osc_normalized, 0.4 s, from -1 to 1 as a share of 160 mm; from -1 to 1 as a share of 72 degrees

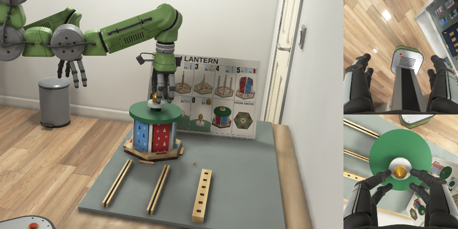R 497 -339 205, 0 0 -100, 27 96 0, 40, tips 18 -28 147, 18 28 146, -18 28 146, -18 -28 146. L 345 171 123, 0 0 -100, 20 -98 0, 126, tips 18 74 147, 18 -74 147, -18 -74 147, -18 74 147. Base. Camera -129 -1457 657, 48 80 -37, 87 -49 7

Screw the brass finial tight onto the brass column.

[-0.020, 0.089, 0.000, 0.000, 0.001, 0.652, 0.36, 0.000, 0.000, 0.000, 0.000, 0.000, 0.000, 0.000, 0.000, 0.000, 0.000, 0.000, 0.000, 0.000, 0.000, 0.000, 0.000, 0.000, 0.000, -1.00, 0.000, 0.000, 0.000, 0.000, 0.000, 0.000, 0.000, 0.000, 0.000, 0.000, 0.000, 0.000, 0.000, 0.000, 0.000]
